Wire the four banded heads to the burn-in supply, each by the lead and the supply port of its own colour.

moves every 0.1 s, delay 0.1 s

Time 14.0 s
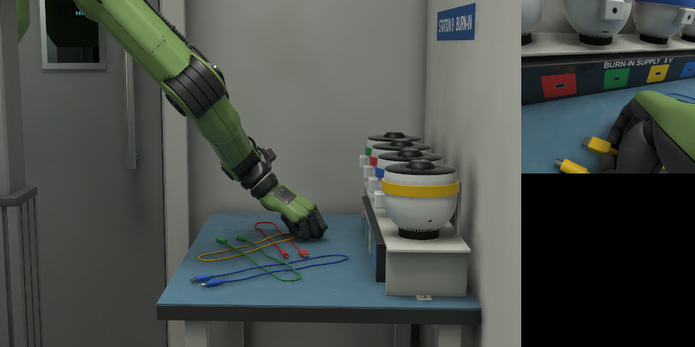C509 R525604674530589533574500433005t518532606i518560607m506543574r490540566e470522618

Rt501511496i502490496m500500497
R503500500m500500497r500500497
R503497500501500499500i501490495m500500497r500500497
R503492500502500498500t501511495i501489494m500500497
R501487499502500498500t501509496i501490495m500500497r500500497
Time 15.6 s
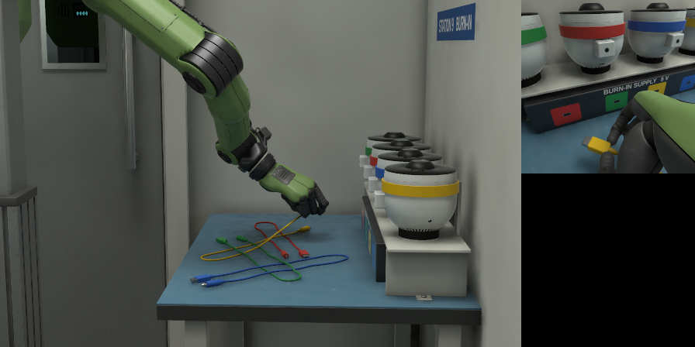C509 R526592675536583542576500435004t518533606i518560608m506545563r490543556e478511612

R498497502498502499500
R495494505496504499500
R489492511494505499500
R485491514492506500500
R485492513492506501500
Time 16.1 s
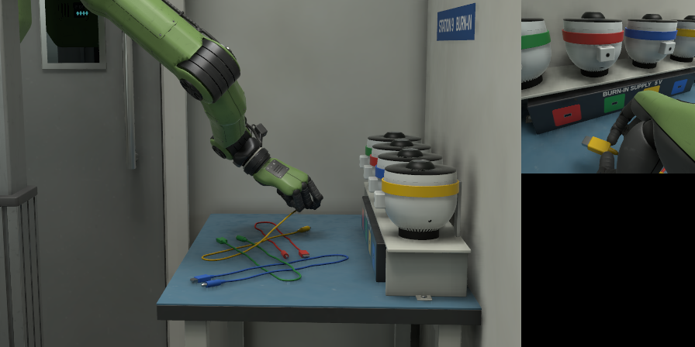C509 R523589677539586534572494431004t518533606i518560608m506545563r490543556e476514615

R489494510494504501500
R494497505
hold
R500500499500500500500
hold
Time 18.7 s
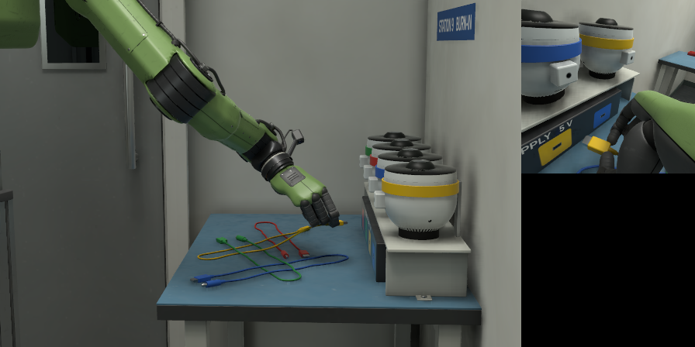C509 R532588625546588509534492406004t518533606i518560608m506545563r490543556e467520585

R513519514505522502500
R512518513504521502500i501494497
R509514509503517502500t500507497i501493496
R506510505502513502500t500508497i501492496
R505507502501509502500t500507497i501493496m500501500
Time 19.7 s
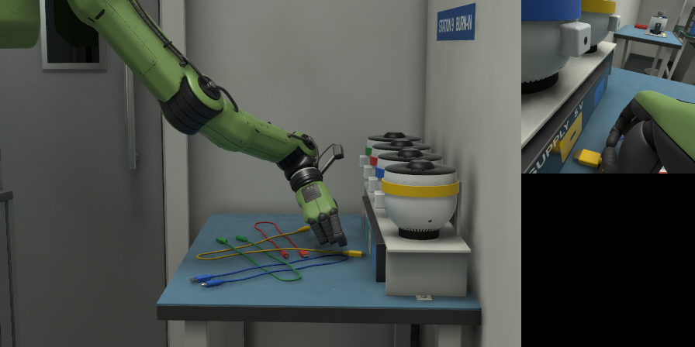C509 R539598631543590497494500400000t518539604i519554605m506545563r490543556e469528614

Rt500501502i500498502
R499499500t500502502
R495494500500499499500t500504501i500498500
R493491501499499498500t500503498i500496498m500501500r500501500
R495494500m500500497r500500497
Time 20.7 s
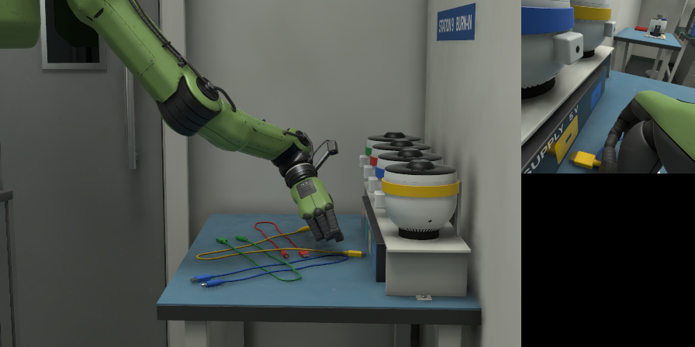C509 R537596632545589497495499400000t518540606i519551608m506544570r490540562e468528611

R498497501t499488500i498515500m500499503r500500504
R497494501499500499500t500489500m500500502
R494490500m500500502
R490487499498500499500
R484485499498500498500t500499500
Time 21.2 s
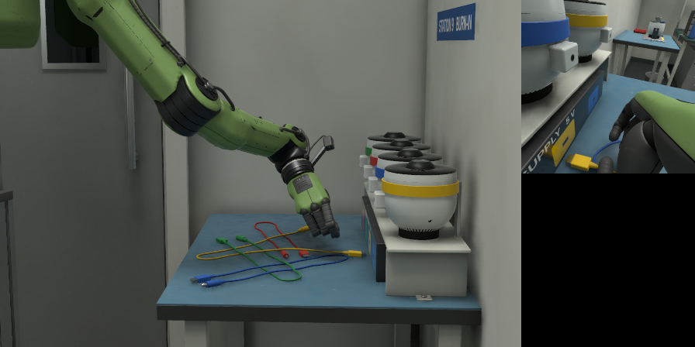C509 R535593632546589496495498400013t517527606i517567608m506543573r490540566e468528609

R477485499498499498500t500505500i501495500
R466492495498498499500t500505500
R456498490499496500500i501495500
R448501487501495501500t500502500i500495500
R444502486502495502500i500495500
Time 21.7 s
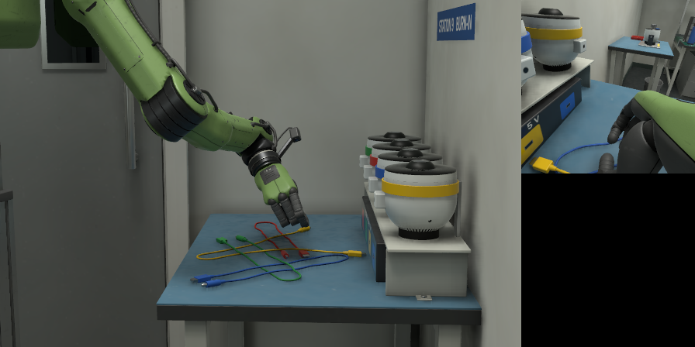C509 R518588629548588496500495400006t518532606i518562608m506543574r490540566e463529597

R445507486503494505500t500502500i500495500
R449513487503494508500t500503500i501495500
R458522489502494510500t500504500i501495500
R469528492502494510500i501495500
R488526497502497507500t500503500
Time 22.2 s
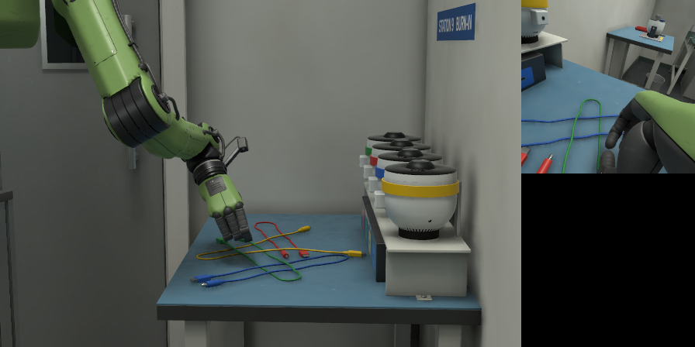C509 R492595621537593505511501401000t518535607i519554608m507543574r490540566e450529580

R503520501t500503500
R509513502500500501500t500503500
R508509502t500504500
R504505501t500505500
Rt500501499i500498499
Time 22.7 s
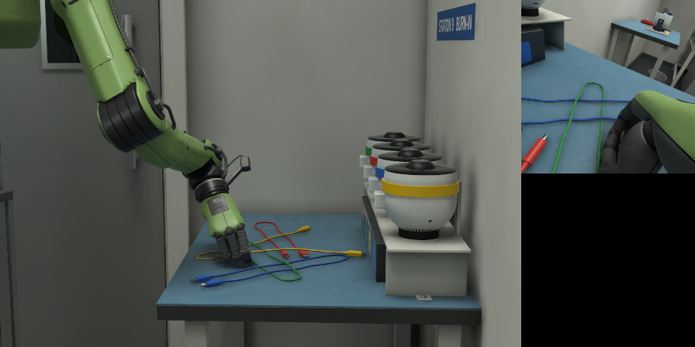C509 R493604621533594506512502401000t518539607i519552608m506543574r490540566e447532582

R500500500t500502498i500496498m500500498r500500498
Rm500500497r500500497
Rm500500497
Rm500500497r500500497
Ri501498499
Rt501498499i500503499m499500500r500501500
Rt500492501i499511500m500500502r500500503
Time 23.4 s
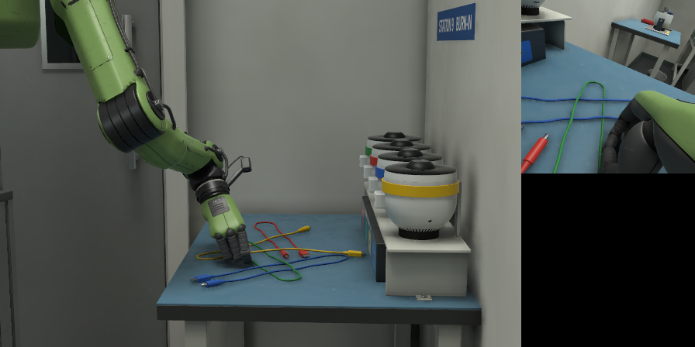C509 R493604621533594506512502401000t517540606i519551608m507543570r490540562e447532582

Rt500488501i498515500m500500505r500500504
Rt500489502m500500502
R500500500i499507500m500500502
Rt500498499
hold
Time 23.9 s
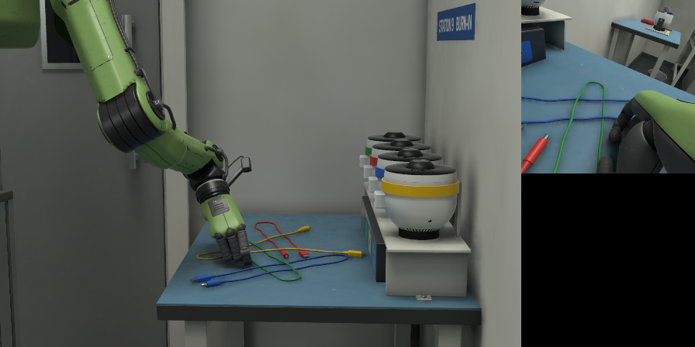C509 R493604621533594506512502401013t518527608i518566608m506543573r490540566e447532582

R500499500
R499497500
R497494500
R494490499
R490487498
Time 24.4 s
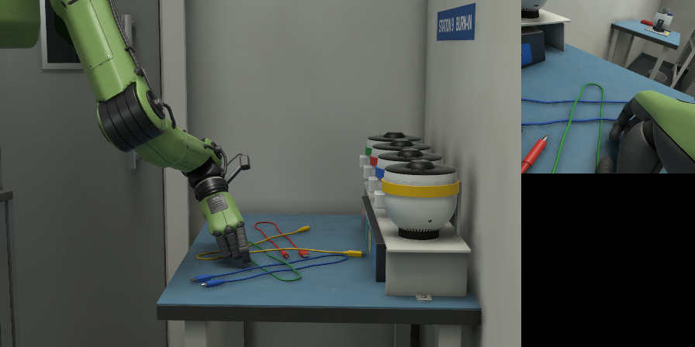C509 R492602621533594506513502401013t517527606i517567608m506543574r490540566e447531582

R484485497
R482485498
R488491499
R496497500
hold
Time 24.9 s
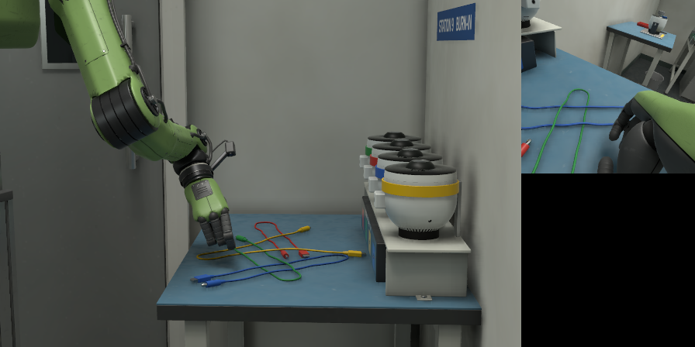C509 R486596620533594506513502401013t517527606i517567608m506543574r490540566e446530577

hold
hold
Rt500497505i498504507
Rt500486514i497517515
Rt500473518i498530516
Rt500468512i500529509
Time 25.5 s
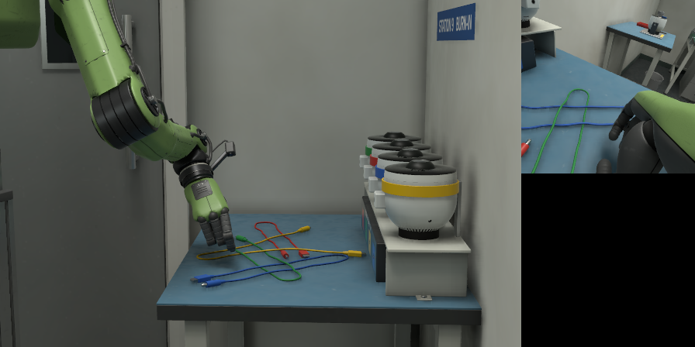C509 R486596620533594506513502401021t518523612i515574616m506543574r490540566e446530577

Rt499475503
Rt498487498i501509498
Rt498494498i500504499
hold
hold
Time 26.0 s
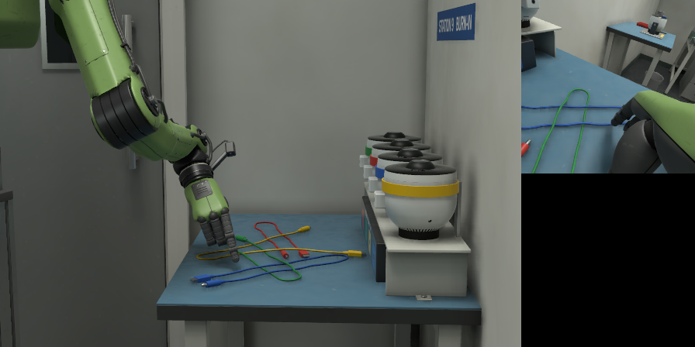C509 R486596620533594506513502401070t516489623i515605624m506543574r490540566e446530577

R502498500t500502501i500499500
R509492503500500497500t500511502i500496502
R518484507500500495500t500510501
R532477512499500492500i500491501
R544473515499500490500t500504500i500495501
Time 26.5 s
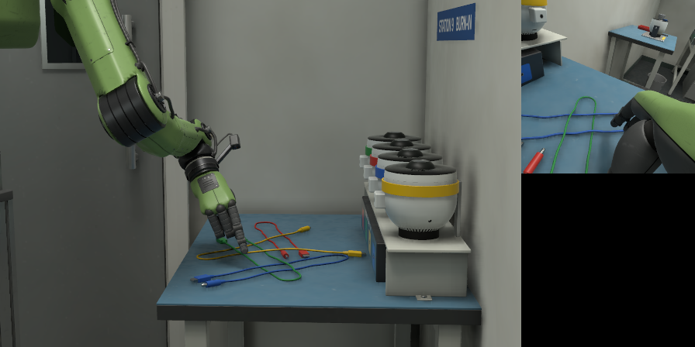C509 R491591622538592506513501401060t515497624i515601625m506543574r490540566e448529578

R550472516499500489500t500506500i500497500
R551473516499500490500t500506500i500497499
R550472515500501490500t500505500i500496500
R549472514501501490500t500505500i500496500
R544474513501501491500t500505500i500495500
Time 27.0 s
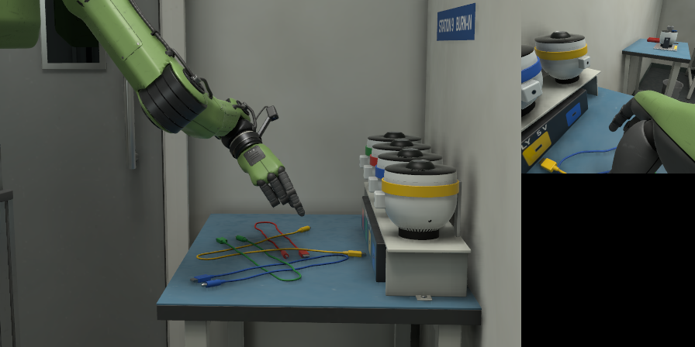C509 R518576631555584505512498401049t515504624i515593625m506543574r490540566e464524587

R538477511501501493500t500505500
R530481508501501494500t500505500i500496500
R523485506501501495500t500504500i500495500
R513491503t500504500i500495500
Rt500503500i500495500
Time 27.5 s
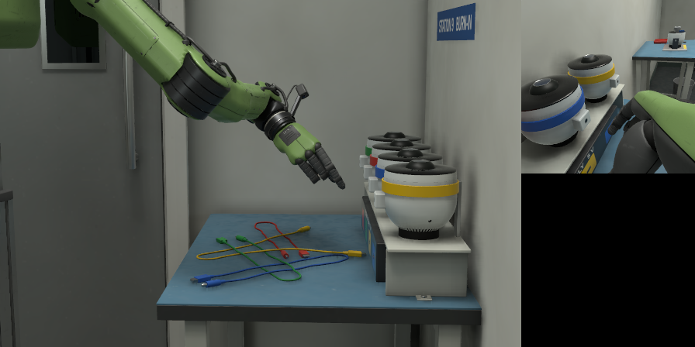C509 R536566637563577505510499400038t515511624i516586625m506543574r490540566e473519594

Rt500503500i500495500
Rt500503500i500495500
Rt500503500i500495500
Rt500503500i500495500
Rt500503500i500495500
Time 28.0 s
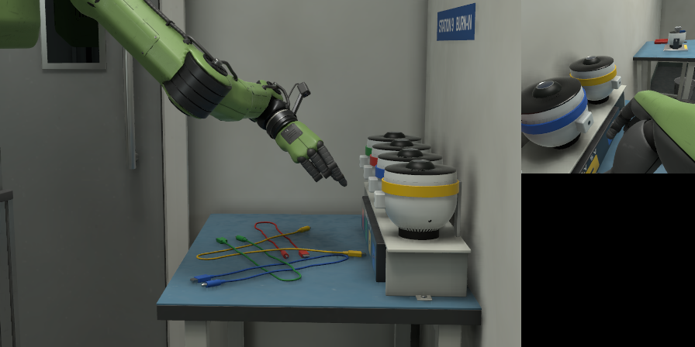C509 R536565636564577505510499400030t515516624i516578625m506543574r490540566e473519594

R499502501t500504500i500495500
R499507501t500504500i500495500e500507500
R500515500t500504500i500495500e500515500
R500522500500500500500t500504500i500495500e500521500
R500526501t500504500i500495500e499523500
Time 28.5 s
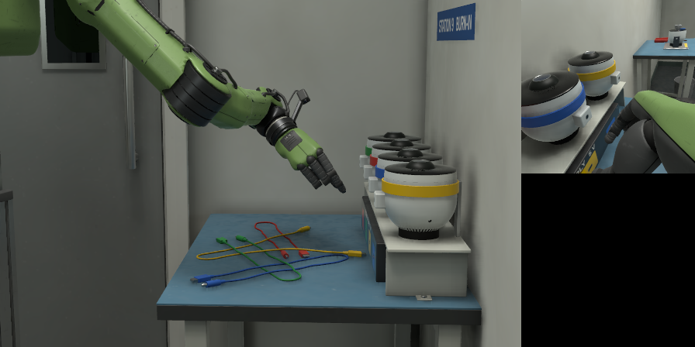C509 R536570636564577505510499400021t515521624i516571626m506543574r490540566e473522594

R500527501t499504500i499495500e498524500
R500526501t500504500i500495500e499523500
R500523501t500504500i500495500e500522500
R500522501t500504500i500494500e500522500
R500520501t500504500i500494500e500521499
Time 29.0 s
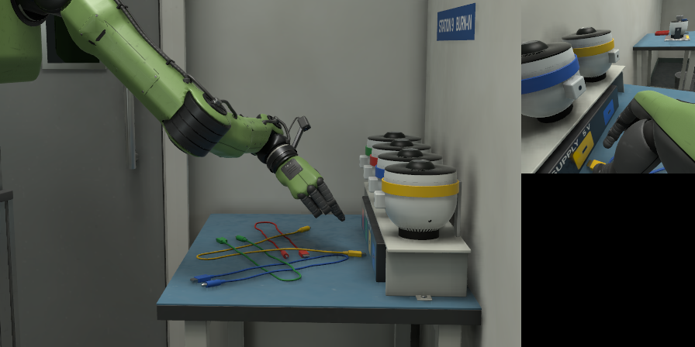C509 R536584637563577506510500400012t515527624i516563626m506543574r490540566e473535595

R499517500t500505500i501494500e501520499
R499509500t500505500i501494500e501512499
Rt500505500i501494500e501504500
R500500500t500505500i501494500
Rt500505500
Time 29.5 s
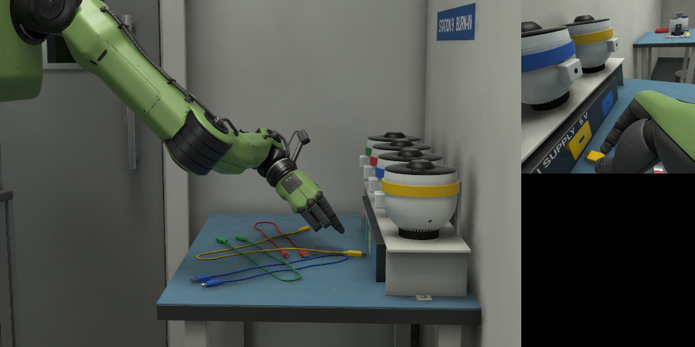C509 R536589637564577506510499400000t515534624i516555626m506543574r490540566e473543594

Rt500505500i500497499
R500500500t500505500
R505504500500500501500t500505500
R513510501500500502500t500502499i500499500
R517514502500499503500t500507497i501492497m500500499r500500499
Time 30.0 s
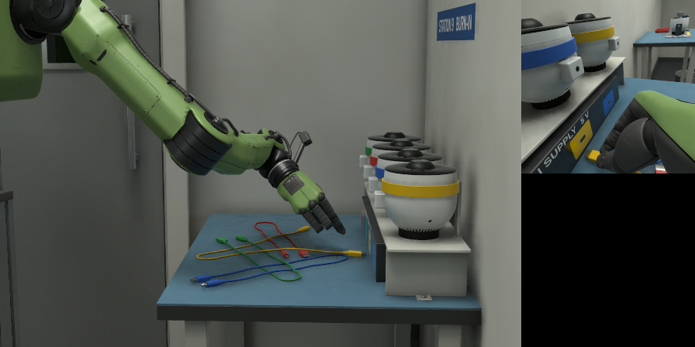C509 R538591637563578505510499400000t515540625i516552626m506543574r490540566e473543595

R516515502500499504500t500505498i501493498m500500497r500500497
R513514502500499504500
R509513501500499504500m500500497r500500497
R505511501500499503500m500500497r500501498
R502509500500499502500r500501498
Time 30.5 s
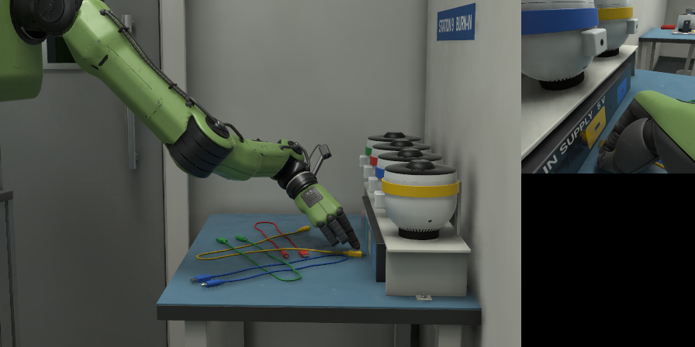C509 R544599638557582506511500401000t515539624i517550625m506543570r490541562e474545601

R498506500m500501498
R494503500500500501500t500504499i501496499
R487503500r500500499
R478502501t499511496i502489496
R472502501500500502500t499518492i503482492m500500499r500500498
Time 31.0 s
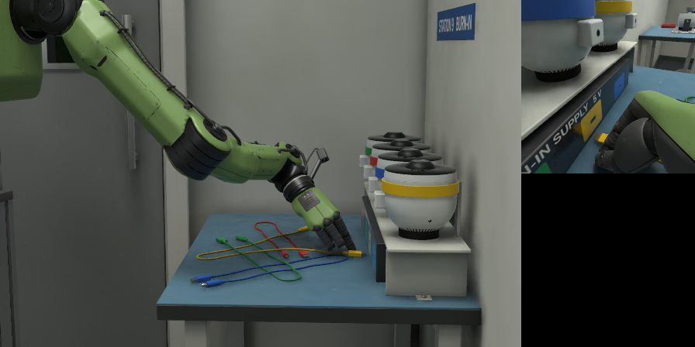C509 R541600638556583507512500401000t518540624i517551625m506544568r490541560e472546601

R471502501t500519491i504481491m500500497r500501497
R471502501499500502500t499510496i502491496
R471502501499500503500t499509496m500500497r500501497
R475502501499500503500t500517493i504484492m500501498
R481501501500500502500t500519492i503480491m500501498
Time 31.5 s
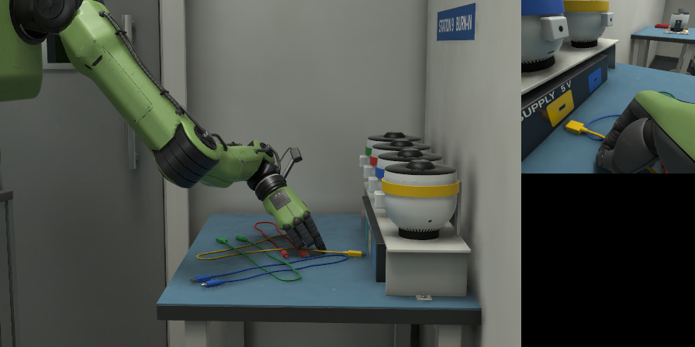C509 R526600639553585507512500401000t518541623i518551625m507544564r490543557e468549596

R489497500
R496490500500500498500
R499482500500500496500t501519493i504480491
R499476500500501495500
R499480500500501496500
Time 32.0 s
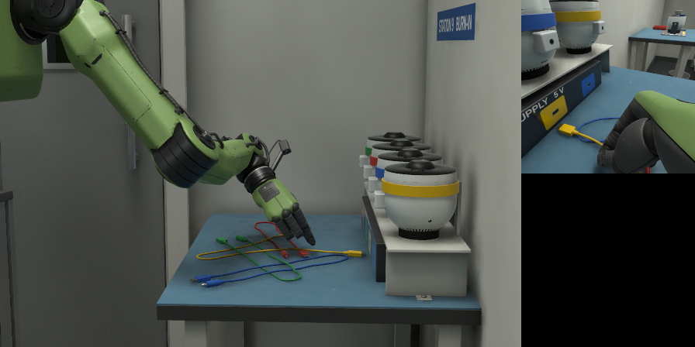C509 R523595639555583507512500401000t516542624i517551625m507545563r490543556e467548594

R500490500
R500497500500500499500
hold
Rt500511496i502488495m500501498r500501498
Rt500508497i502492497
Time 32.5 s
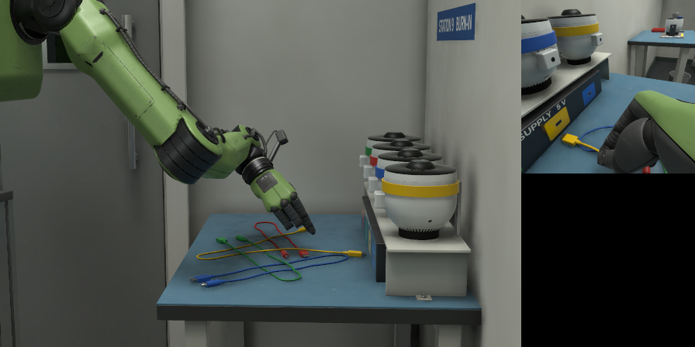C509 R523591639558581507511500401000t516542624i517551625m506545563r490543556e469546593

Rt499493501i499510502m500499500r500500499
Rt499476503i498529503m500498506r500498504
Rt497453501i498549499m500499508r500499506
Rt500453497m500499507r500498507
Rt501468496i501528495m500500506r500497507
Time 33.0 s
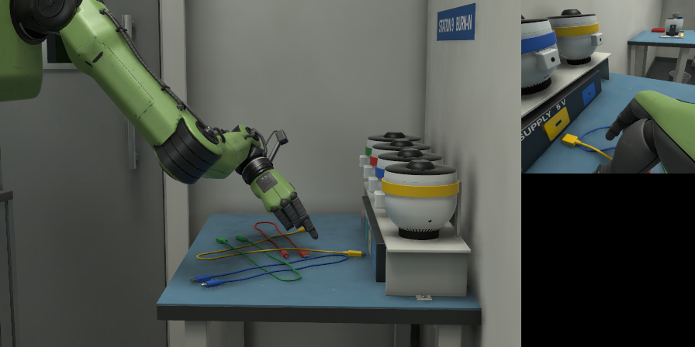C509 R523591639558581507511500401042t514510627i515589628m507544568r490542559e469546593

Rt501485497m500500505r500498506
Ri500505498m500500504r500500504
hold
hold
R499500499500499500500t500503501i500498501
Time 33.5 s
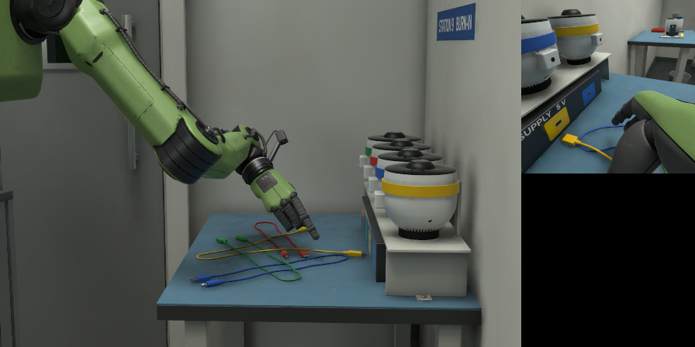C509 R523591639558581507511500401073t515487623i515606623m507544574r490540566e469547593

R494499497499493500500t500514502i500484502
R487496494497486501500t501517501i500481498
R471495487494479504500t500514499
R457495480490475507500t500509493i500489485
R448496476488475510500t500510487i501489485
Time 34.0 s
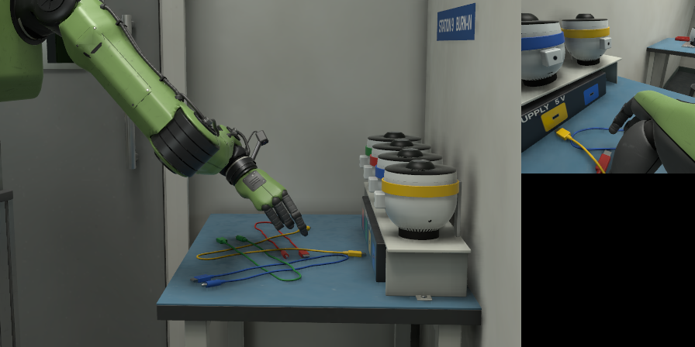C509 R513589635552584514535494406046t515504624i515586622m507544574r490540566e469542584

R445497475487476513500t501510484i501490488
R445498475486478514500t501510488i501490496
R448499474487481515500t501512494
R454503475488485515500t501510498
R462507477490490514500t501508500i501497500
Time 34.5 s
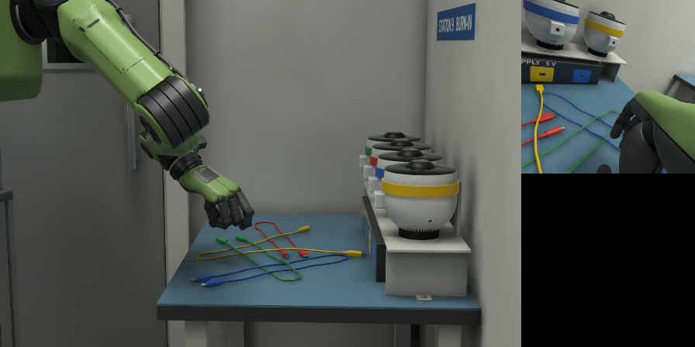C509 R485588620525596509571488430021t517521607i517570608m507544574r490540566e466528565

R471511481492495511500t500499499i501497498m500500499
R480513485494497509500t499496500i500497500m499500500
R489510492t500501500i500498500
R496504497499500502500m500500501
Rt501504500
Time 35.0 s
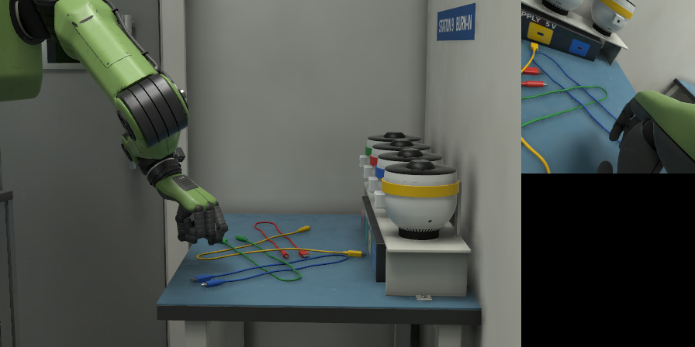C509 R473593612510600500578493438016t517524607i517567608m506544574r490540566e459527559

Rt500502499i500497499m501500500
Rt500502500i500499500
R500495500t500503499i500497499m500500499r500500499e500496500
R500487500t500501500i500501500m499500500r501500500e500488500
R500479500r500500501e501480500
R500474500i500502501r500500501e502476500
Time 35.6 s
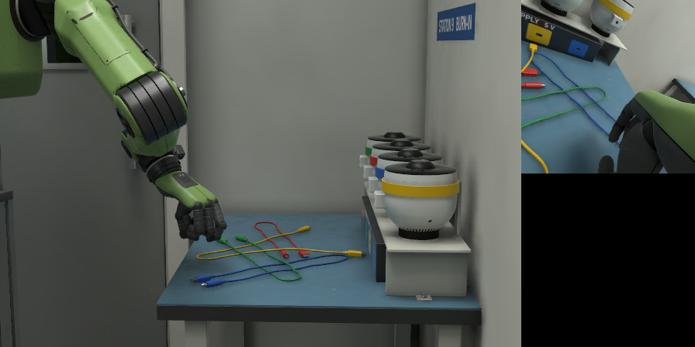C509 R473591612509600500578492437010t517529606i518564607m506544574r490540565e459525559

R500471500e503475501
R501474500e502476500
R501476500e501477500
R501480500e499479500
R500486500e497483500
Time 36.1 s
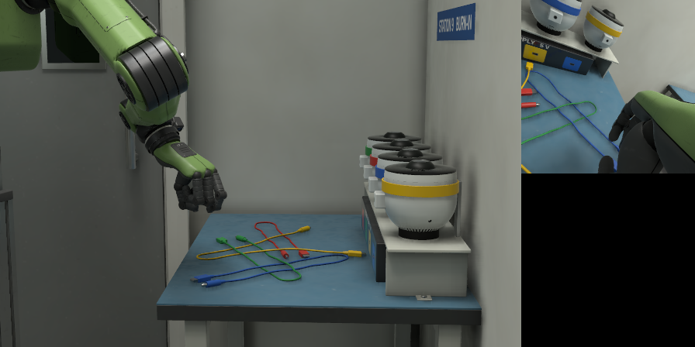C509 R473577612510599500578492438012t517528606i518566608m506543574r490540566e459512559

hold
hold
hold
hold
hold
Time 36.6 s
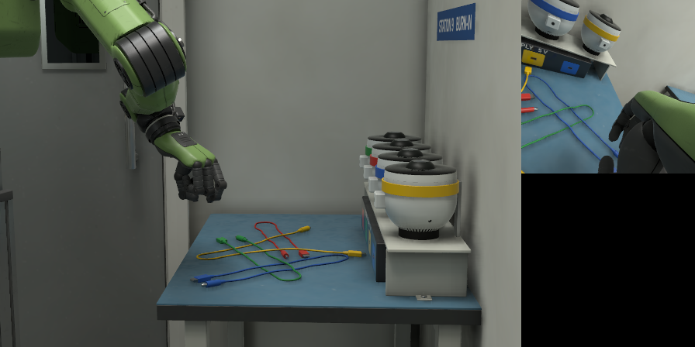C509 R473573612509600500578493437012t517528606i518566608m506543574r490540566e459507559

B500500502
B500500509
B500500522
B500500536
B500500549
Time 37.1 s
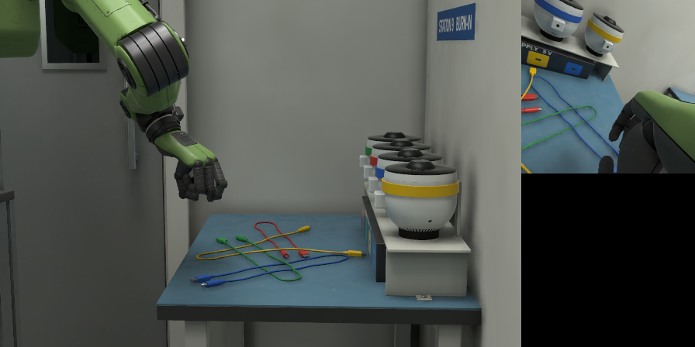C509 R473573615509600500579493440012t517528606i518566608m506543574r490540566e460507561

R500499502 B500500559
B500500567
B500500572
B500500575
B500500576
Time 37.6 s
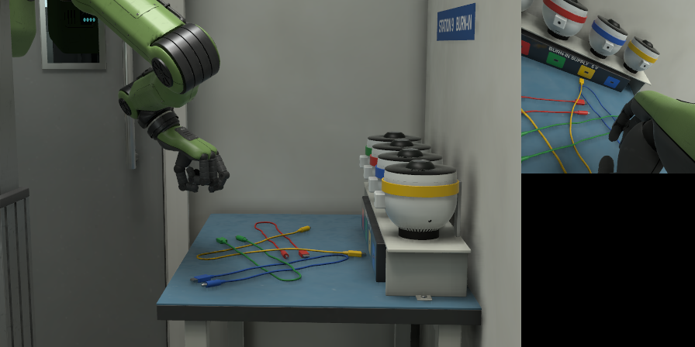C509 R471573638509600502591493459012t517528606i518566608m506543574r490540566e471508583

B500500574
R500500500 B500500569
B500500561
B500500551
B500500540
